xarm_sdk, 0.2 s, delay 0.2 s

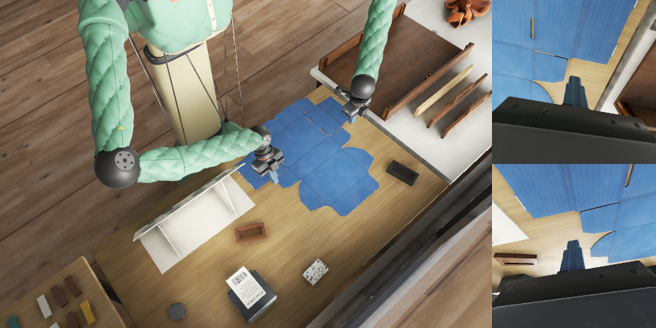R 647 -28 61, 42 3 -91, -8 100 0, 0. L 614 391 59, 0 0 -100, -8 100 0, 0. Base. Camera 1163 -440 1333, -43 25 -87, 57 82 -5
right.set_servo_cartesian([646.7, -28.1, 60.5, -179.9, 25.0, -175.6])
right.set_gripper_position(0)
left.set_servo_cartesian([613.7, 390.8, 59.3, -179.8, 0.0, -175.4])
left.set_gripper_position(0)
base.move(0.0, 0.0, 0.0)

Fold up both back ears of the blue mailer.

right.set_servo_cartesian([646.0, -26.2, 44.7, -178.7, 25.1, -175.1])
left.set_servo_cartesian([614.0, 389.7, 43.0, -181.3, 0.0, -175.4])
